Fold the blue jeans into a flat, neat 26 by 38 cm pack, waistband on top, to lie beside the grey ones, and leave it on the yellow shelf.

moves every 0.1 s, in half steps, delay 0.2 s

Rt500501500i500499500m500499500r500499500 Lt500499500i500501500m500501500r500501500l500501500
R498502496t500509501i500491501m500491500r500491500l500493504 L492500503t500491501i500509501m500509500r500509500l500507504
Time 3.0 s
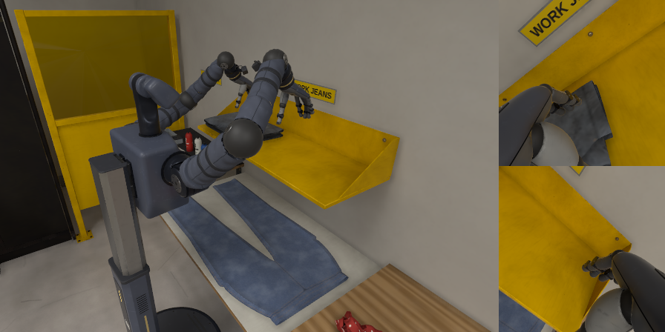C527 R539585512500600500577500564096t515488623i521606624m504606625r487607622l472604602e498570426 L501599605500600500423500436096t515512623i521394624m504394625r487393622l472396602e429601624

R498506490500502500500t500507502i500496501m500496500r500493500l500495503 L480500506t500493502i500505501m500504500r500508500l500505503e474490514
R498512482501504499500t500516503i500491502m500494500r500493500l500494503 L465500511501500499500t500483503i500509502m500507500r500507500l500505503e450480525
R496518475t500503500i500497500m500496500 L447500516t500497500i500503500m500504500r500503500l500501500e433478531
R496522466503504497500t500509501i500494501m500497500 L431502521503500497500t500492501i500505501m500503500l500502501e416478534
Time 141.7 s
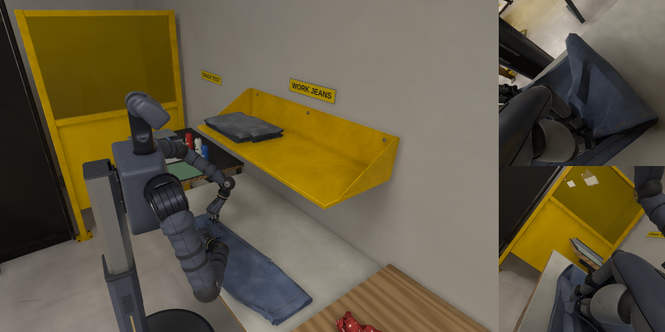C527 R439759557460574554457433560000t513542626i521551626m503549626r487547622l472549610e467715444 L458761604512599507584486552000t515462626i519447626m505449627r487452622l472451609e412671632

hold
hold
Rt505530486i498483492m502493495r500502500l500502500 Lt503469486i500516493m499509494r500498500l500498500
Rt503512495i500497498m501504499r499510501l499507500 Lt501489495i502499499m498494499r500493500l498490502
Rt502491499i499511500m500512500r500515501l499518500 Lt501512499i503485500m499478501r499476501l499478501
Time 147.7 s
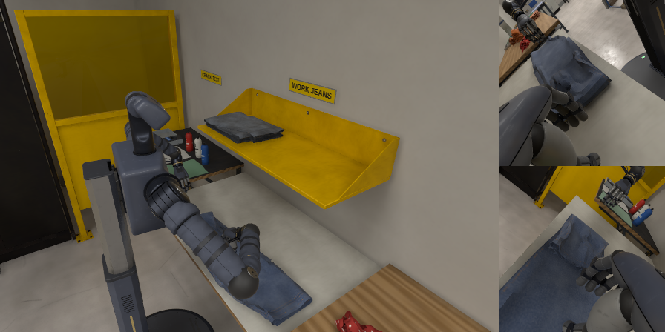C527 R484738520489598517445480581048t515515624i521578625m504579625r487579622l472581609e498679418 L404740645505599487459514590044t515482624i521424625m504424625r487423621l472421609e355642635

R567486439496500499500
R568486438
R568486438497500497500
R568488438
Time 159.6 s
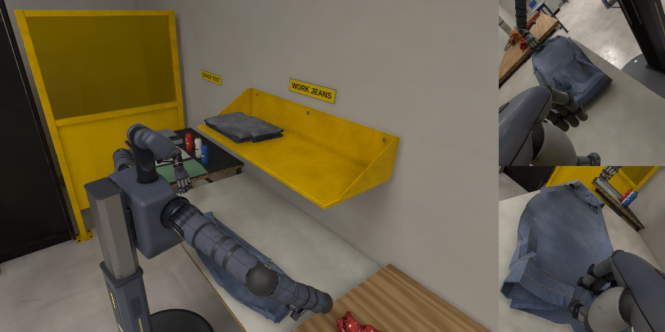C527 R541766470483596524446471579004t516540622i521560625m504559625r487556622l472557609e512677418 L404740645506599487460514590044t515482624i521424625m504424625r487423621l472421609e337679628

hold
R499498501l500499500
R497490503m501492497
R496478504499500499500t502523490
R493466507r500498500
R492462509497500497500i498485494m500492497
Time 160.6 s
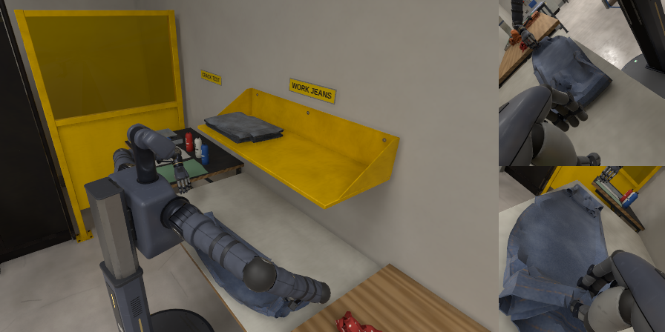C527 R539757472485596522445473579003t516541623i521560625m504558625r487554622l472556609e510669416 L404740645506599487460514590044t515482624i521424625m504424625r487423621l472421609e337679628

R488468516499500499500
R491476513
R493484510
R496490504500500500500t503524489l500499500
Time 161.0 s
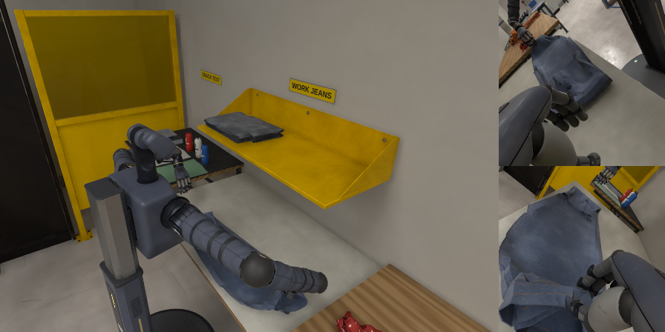C527 R536750476486597520446475580003t516540623i521560625m504558625r487553621l472555609e508663414 L404740645506599487460514590044t515482624i521424625m504424625r487423621l472421609e337679628

hold
Ri500483494m501491496
Rr500499500
R500502500
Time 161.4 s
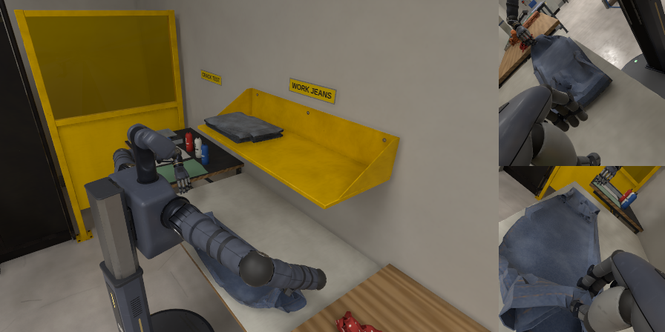C527 R536749477486597520446475580003t516541623i521560625m504558625r487553621l472554609e508662414 L404740645506599487460514590044t515482624i521424625m504424625r487423621l472421609e337679628

R504508496
R507514490t502525488
R509524484501500501500r501499500
R513532480503500503500
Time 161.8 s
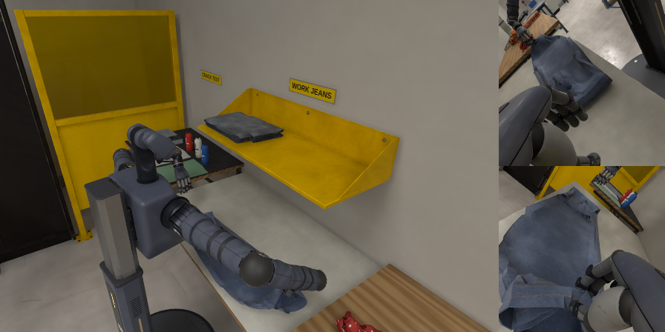C527 R537750476486597520446475580003t517540623i523559626m504558625r487553622l472554609e508663414 L404740645506599487460514590044t515482624i521424625m504424625r487423621l472421609e337679628

R515536481
R513538482501500501500r500499500
R512540484501500501500
R511538485
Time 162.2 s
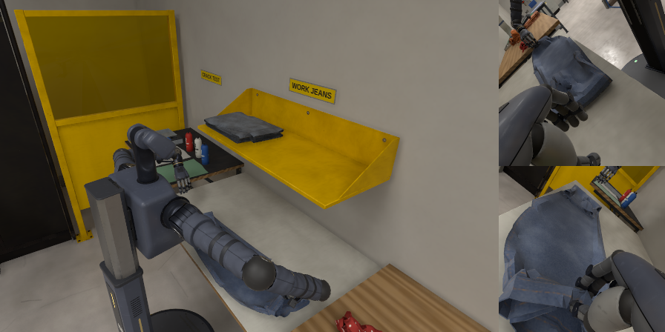C527 R540758472485596522446473580003t517540623i523559626m504558625r488553622l472554609e510669416 L404740645506599487460514590044t515482624i521424625m504424625r487423621l472421609e337679628

R508532491
R505524494
R503512497
hold
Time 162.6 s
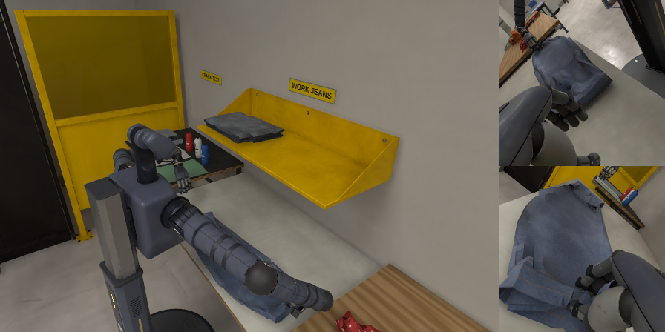C527 R541764470484596523446472579003t517540623i523559626m504558625r488553622l472554609e511674417 L404740645506599487460514590044t515482624i521424625m504424625r487423621l472421609e337679628

hold
R501500499499500499500t501521491i498487495m500493497r500501500l500502501
R503498494497500497500t500504497i498499498m500504499r499511501l499510502
R504498493497500497500t498483502i499513500m500511500r500516500l500520501
R504498493497500497500t498476502i499516500m500516500r501518499l499520500
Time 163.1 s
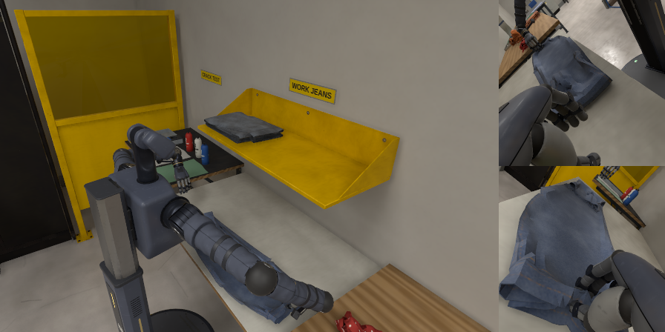C527 R542765469485596522446473580004t517540623i522559626m504558625r487554622l472556609e511675418 L404740645506599487460514590044t515482624i521424625m504424625r487423621l472421609e337679628

R505498494496500496500t499475501i500517500m500515500l501514499
R505496494494500497500t500488500i500508500r500509499l501507499
R504496493496500499500i500502500m500503500
R505498491497500497500t500501500
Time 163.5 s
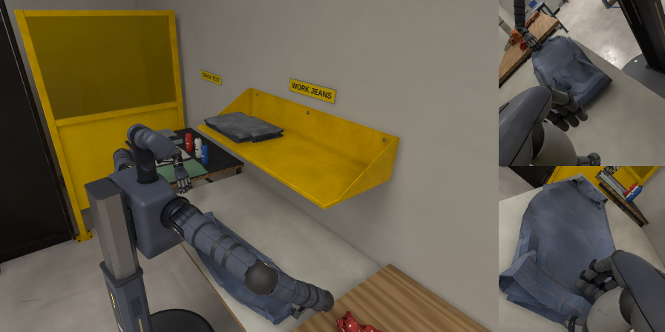C527 R543765468487597520445476580040t515519625i521575625m504574625r488572622l471576610e511674417 L404740645506599487460514590044t515482624i521424625m504424625r487423621l472421609e337679628

R505498491497500497500i500499500
R504498493497500497500r500501500
R505496491497500497500
R509496487
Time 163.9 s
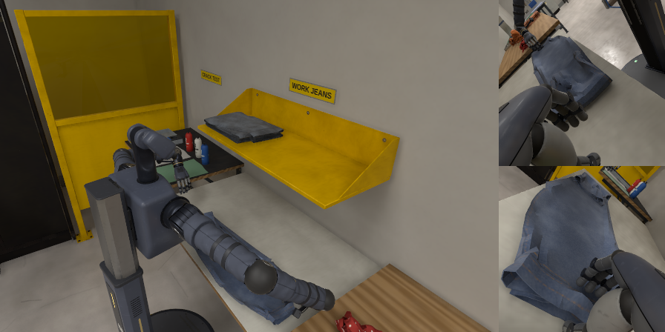C527 R544764466489598517445480581046t515516624i521578625m504577625r487577621l472579609e511673417 L404740645506599487460514590044t515482624i521424625m504424625r487423621l472421609e337679628

R515496481
R516496477
R517494475
R515492478
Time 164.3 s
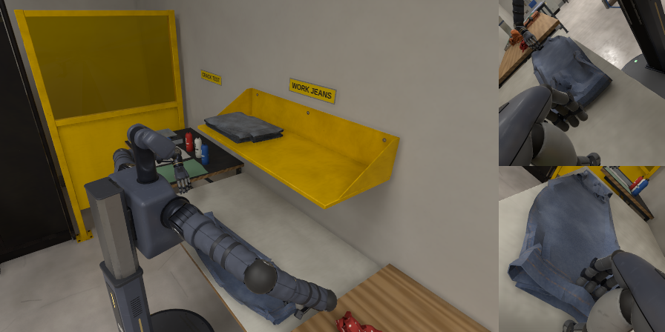C527 R546763462490598516445481581046t515516624i521577625m504577625r487578621l472579609e511673417 L404740645506599487460514590044t515482624i521424625m504424625r487423621l472421609e337679628

R508492488
hold
R500500500
hold
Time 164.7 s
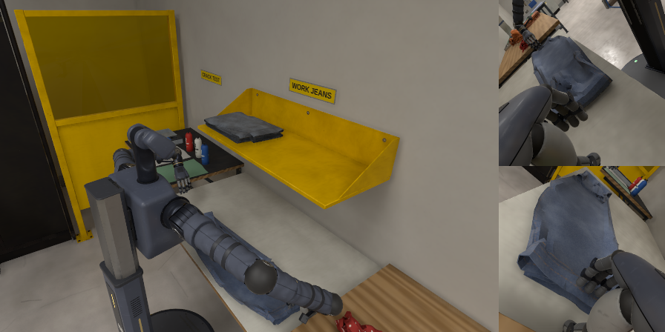C527 R549762459490598516445481581046t515516624i521577625m504577625r487578621l472579609e511673417 L404740645506599487460514590044t515482624i521424625m504424625r487423621l472421609e337679628

hold
Le503494503
Le500482503
Le502476504
Le506480505
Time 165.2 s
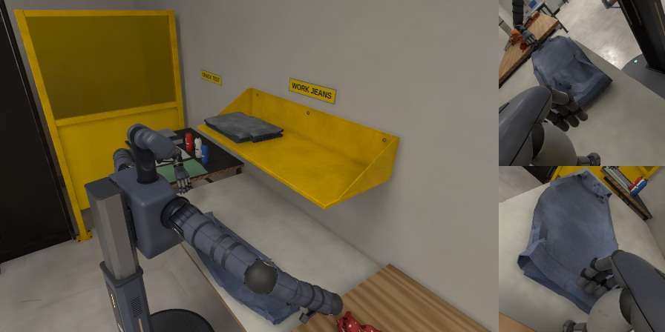C527 R549762459490598516445481581046t515516624i521577625m504577625r487578621l472579609e511673417 L404740645506599487460514590044t515482624i521424625m504424625r487423621l472421609e337679628

Le504478504
Le504478504
Le504480504
Le504478504
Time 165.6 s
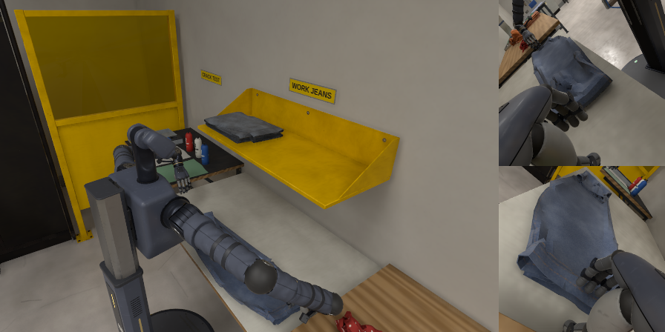C527 R549762459490598516445481581046t515516624i521577625m504577625r487578621l472579609e511673417 L404740645506599487460514590044t515482624i521424625m504424625r487423621l472421609e338673629

Le504478504
Re500500500 Le507478504
Re500500500 Lt500501500i500499500m500499500r500499500l500499500e510478504
R500498500 L507498495
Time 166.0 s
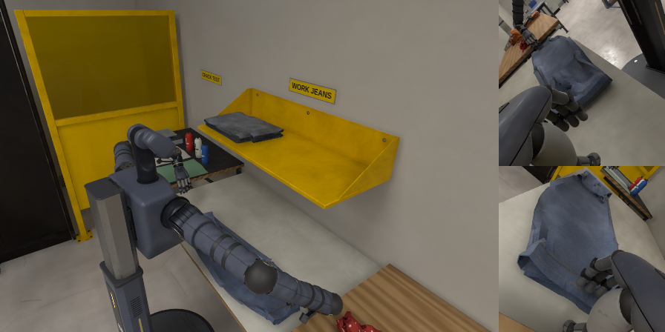C527 R549762459490598516445481581046t515516624i521577625m504577625r487578621l472579609e511673417 L404740645506599487460514590044t515482624i521424625m504424625r487423621l472421609e339668630

R500494500 L515498487500498500500
R500488500500498500500 L527498473500494500500
R501484501500496500500 L540496463501492501500
R500478503500496500500 L552492453501492501500e509490502
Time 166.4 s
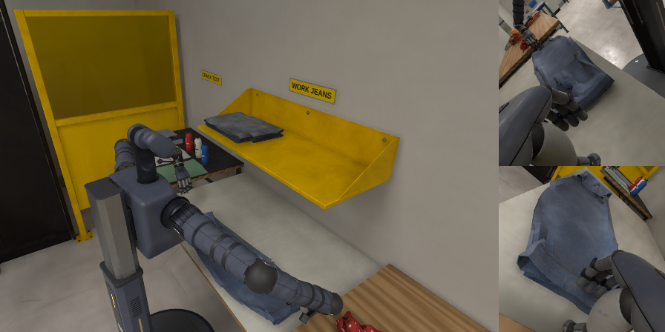C527 R549762459489598516445481581046t515516624i521577625m504577625r487578621l472579609e511673417 L406740644506599487459514590045t515483624i521423625m504423625r487422621l472420609e340666630

R499474504500496500500 L566490444503490500500e514486505
R499474507500494500500 L571490438503488500500
R499474510500494500500 L571492435501486501500
R499472513499494499500 L571490435500486500500
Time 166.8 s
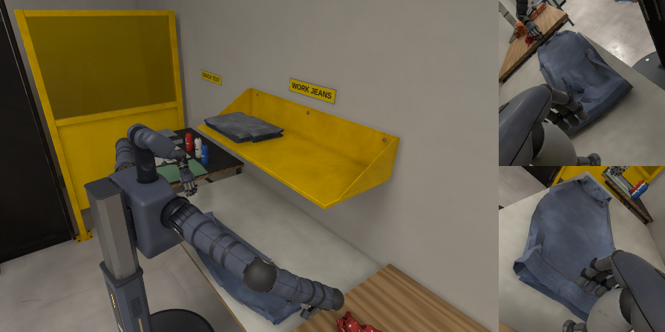C527 R549757459489598515442481580046t515516624i521577625m504577625r487578621l472579609e510670416 L417738634506599489453513588045t515483624i521423625m504423625r487422621l472420609e342664631

R498472514499494499500 L571490435501486499500
R498474517499494501500 L571492435503486500500
R496476519499494501500 L571492435503486500500
R498476523500494500500 L571494435503484500500e553476511
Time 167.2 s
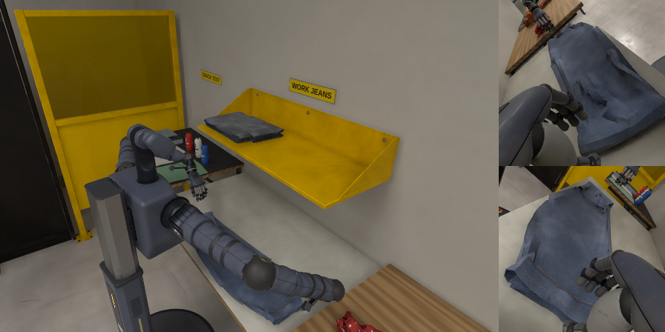C527 R548750462489598514438482577046t515516624i521577625m504577625r487578621l472579609e510668416 L434736618506599491444511582045t515483624i521423625m504423625r487422621l472420609e350662634

R497476524500492500500 L570494434503484500500
R494480530500490500500 L568496432501484501500
R493482540500488500500 L570498431497482503500
R489484553500486500500 L570500431497482506500
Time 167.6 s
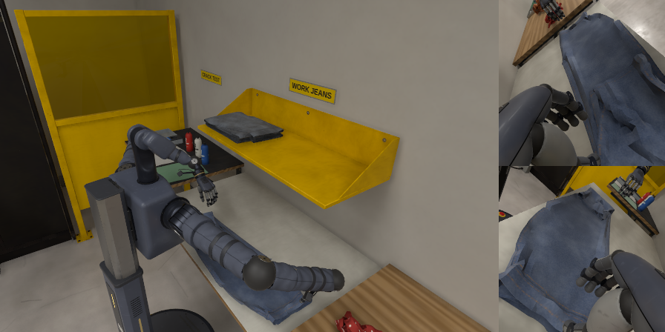C527 R548746466488598513435483574046t515516624i521577625m504577625r487578621l472579609e510668416 L448735606505600494436508576045t515483624i521423625m504423625r487422621l472420609e360658635

R487482564500484500500 L568502432497484506500
R482484576500482500500 L567500434499484504500
R478484586500484500500e520538529 L561500437499484504500
R475486592500486500500e524534536 L556498443497484506500
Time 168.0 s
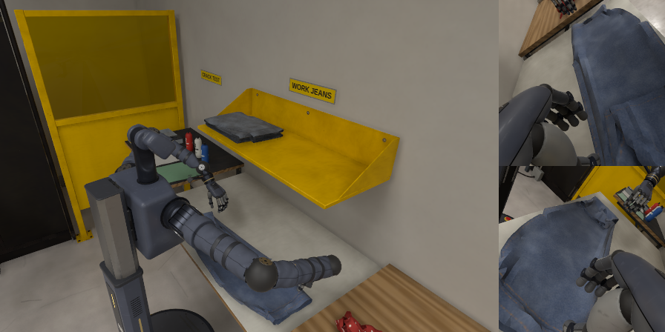C527 R545742479487599511426483565046t515516624i521577625m504577625r487578621l472579609e513675419 L464735589502600492425506566045t515483624i521423625m504423625r487422621l472420609e385649633

R474488593501486501500e526538543 L550500449499486504500
R474490593501486501500 L545500454499486504500
R474490593500488500500 L541498459497488503500
R474490593501490499500 L537500463497490503500
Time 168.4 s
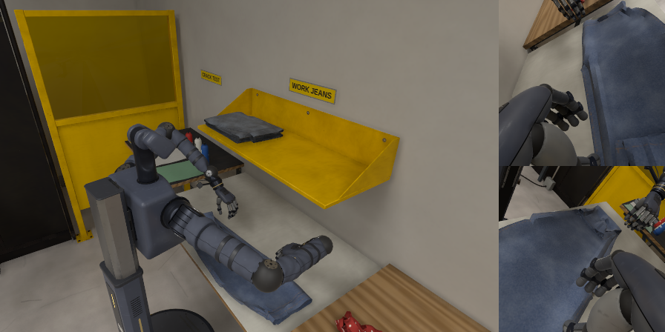C527 R541739496486599510420483557046t515516624i521577625m504577625r487578621l472579609e517681426 L475735578498600491419504558045t515483624i521423625m504423625r487422621l472420609e400641627

R474492593501490499500 L534500466499490504500e559470451
R474494593500490500500 L530500468499490504500e555466447
R474494593500490500500 L529498469500490503500e545474452
R472494592501490501500 L526500472500490503500e538482459
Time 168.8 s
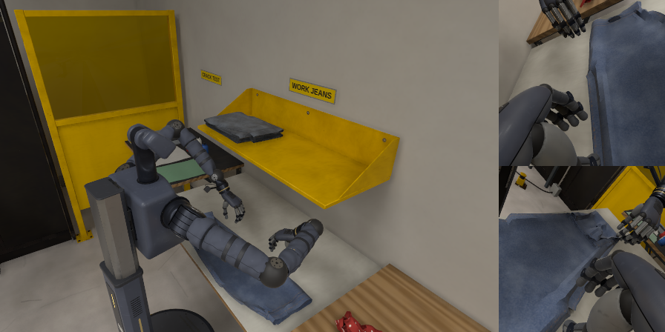C527 R535737517485599509415483550046t515516624i521577625m504577625r487578621l472579609e522690439 L483735570496599490414502551045t515483624i521423625m504423625r487422621l472420609e414635618

R472494592501492501500 L523500475499490501500e534484460
R474496593501492499500 L522500477497490503500
R474496593501492499500 L522500477499492504500
R474496593500492500500 L520498478500492503500
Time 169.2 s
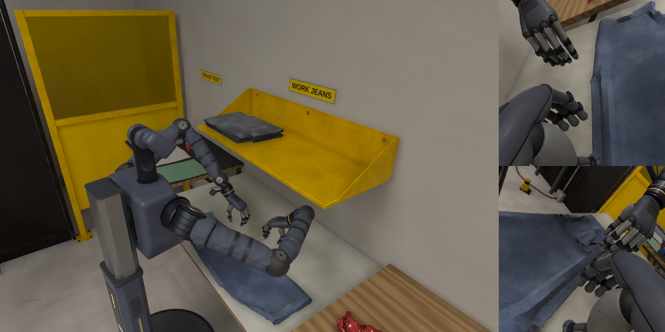C527 R530736537484598507412482544046t515516624i521577625m504577625r487578621l472579609e526695456 L489735563494599489410500544045t515483624i521423625m504423625r487422621l472420609e423630608

R472496592500492500500 L516500480499492501500
R471496593501492499500 L513500482497492503500
R473498594501492499500e492492594 L513500482499492504500
R474498593501492499500 L514500485500492503500
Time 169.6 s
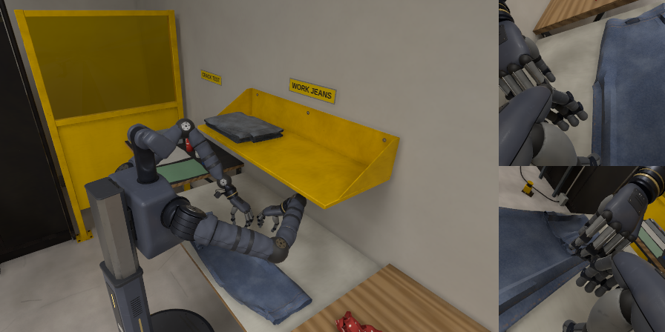C527 R524736557483598506409482538046t515516624i521577625m504577625r487578621l472579609e527699476 L493735558493599487408498539045t515483624i521423625m504423625r487422621l472420609e428628601

R475498592501492499500 L512500484499492501500
R475498583500494500500 L509498487499492501500
R477498572500494500500 L507498490500494503500
R484498556501496499500 L505500494500496503500
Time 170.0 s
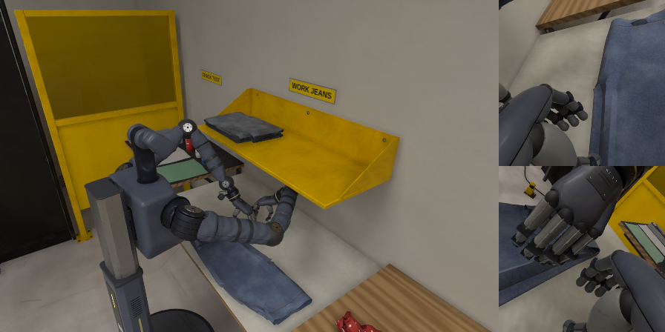C527 R518735579483598505407482532046t515516624i521577625m504577625r487578621l472579609e523696502 L496735554491599485405496532045t515483624i521423625m504423625r487422621l472420609e432627594

R487500540501498499500 L504500493
R492500523 L504500496500498500500
R498500509
hold
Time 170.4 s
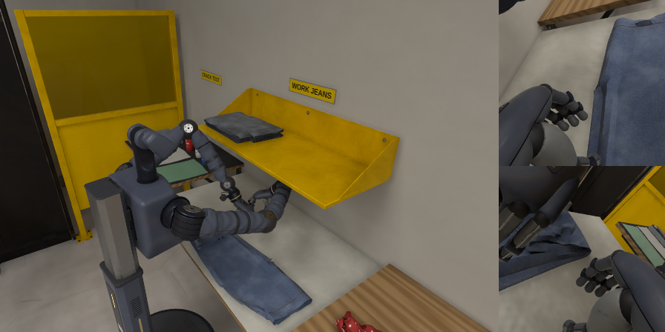C527 R514735590483598505406483529046t515516624i521577625m504577625r487578621l472579609e518694512 L497735553490598485405494530045t515483624i521423625m504423625r487422621l472420609e433626592

hold
B499500500
B490500500
B474500500
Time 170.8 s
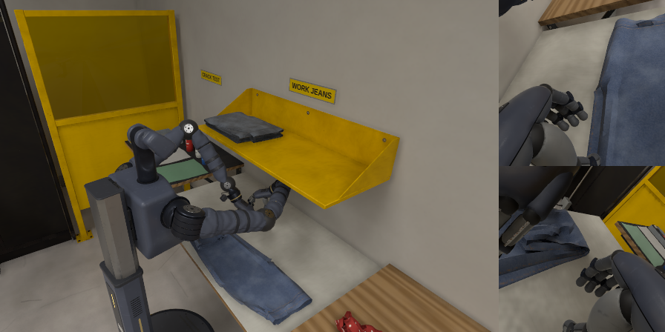C527 R514735591483598505406483530046t515516624i521577625m504577625r487578621l472579609e518694512 L497735553490598485405495529045t515483624i521423625m504423625r487422621l472420609e433626592

B459500501
B450500501
B447500500
B451500500
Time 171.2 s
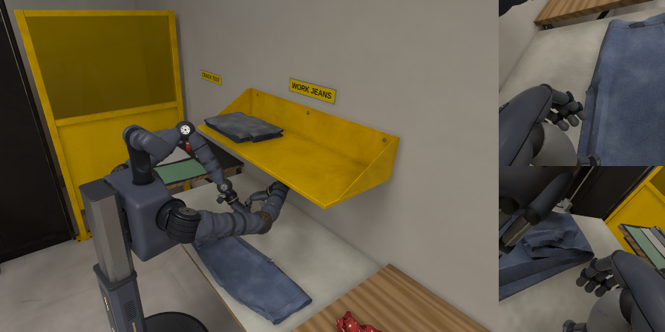C527 R508736585483598504406482530046t515516624i521577625m504577625r487578621l472579609e511694505 L492736548489598485405494529045t515483624i521423625m504423625r487422621l472420609e426626585

B461500500
B476500501
B491500499
B500500492
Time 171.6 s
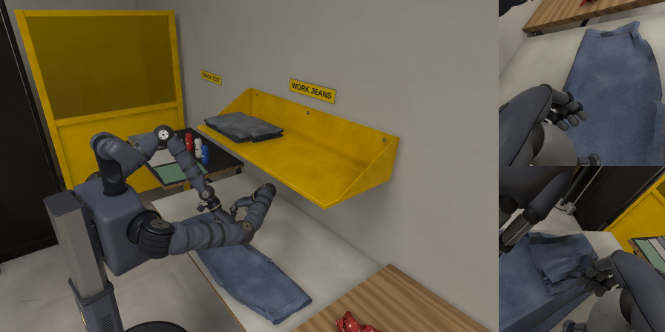C527 R491734568484599505406483529046t515516624i521577625m504577625r487578621l472579609e495694490 L474735531490598486404495529045t515483624i521423625m504423625r487422621l472420609e410626569

R501500501 B501500481
B500500469
R501498496 L500498494 B500500459
R501498496 B500500450
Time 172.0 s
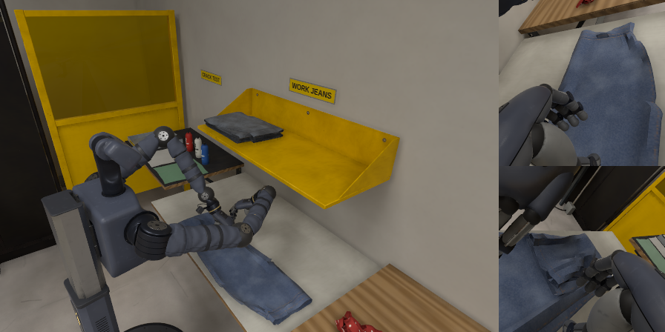C527 R494735565484599505407483533046t515516624i521577625m504577625r487578621l472579609e495694484 L476735528489598485406495532045t515483624i521423625m504423625r487422621l472420609e414626567

B500500441
R501500499 B500500434
B500500429
B500500425
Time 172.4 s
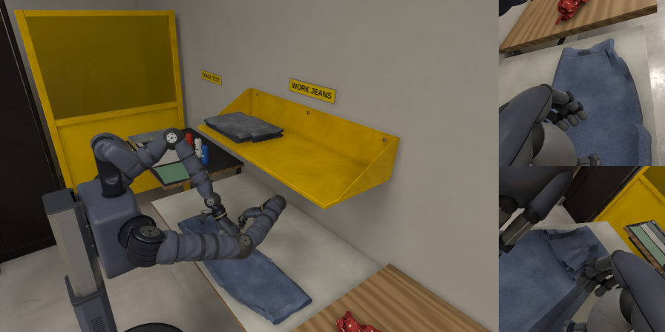C527 R504735548485599508412483545046t515516624i521577625m504577625r487578621l472579609e495694470 L481735513488598487411495545045t515483624i521423625m504423625r487422621l472420609e424626562

B500500421
L499500499 B500500420
B500500421
B500500424
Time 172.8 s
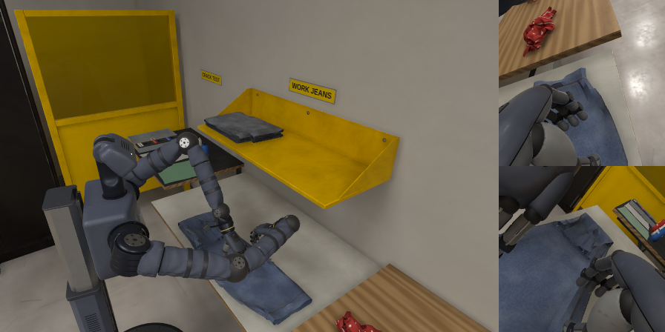C527 R516735517487598511425483563046t515516624i521577625m504577625r487578621l472579609e490694443 L486735489485598490423495564045t515483624i521423625m504423625r487422621l472420609e442626549

B500500427
B500500432
B500500439
B500500448
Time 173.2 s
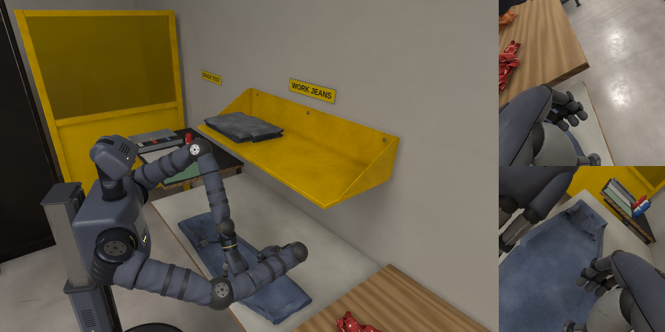C527 R521735483489598514441483579046t515516624i521577625m504577625r487578621l472579609e479694418 L485735463483598494440494580045t515483624i521423625m504423625r487422621l472420609e456626531

B500500457
B500500467
R499500504 L500500503 B500500477
B500500488
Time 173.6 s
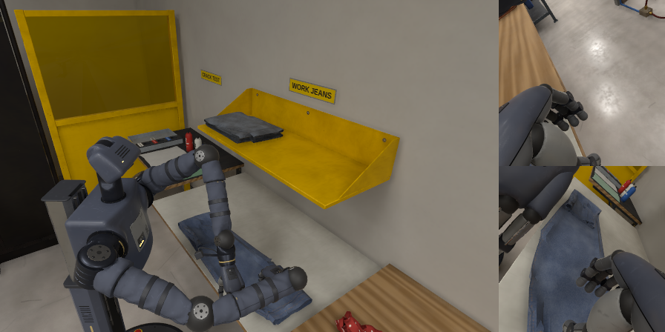C527 R520735458492598516456483588046t515516624i521577625m504577625r487578621l472579609e465694400 L481735444482598497455494589045t515483624i521423625m504423625r487422621l472420609e464626516

R502500504500498500500 L502500504 B505500500
B516500511
B531501520
B544501528
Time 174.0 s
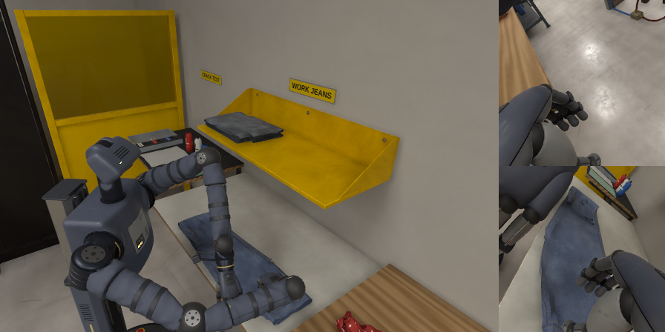C527 R519735454493598516458482589046t515516624i521577625m504577625r487578621l472579609e465694398 L480735441483598498457495590045t515483624i521423625m504423625r487422621l472420609e466626514

R509506502 B552502532
L504502501 B556502534
B555502533
B548502529
